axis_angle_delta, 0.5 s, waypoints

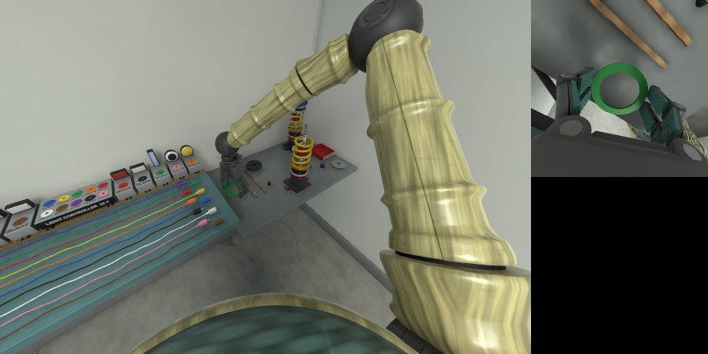R 695 11 778, 1 -1 -100, -71 -71 -1, 84. Base. Camera 132 -16 1342, 73 -14 -67, -19 -98 0

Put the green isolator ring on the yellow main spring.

position: 1.1 -9.4 17.4; rotation: 0.15 0.99 0.01 0.2; gripper: 7.2
base: 0.0 0.0 0.0
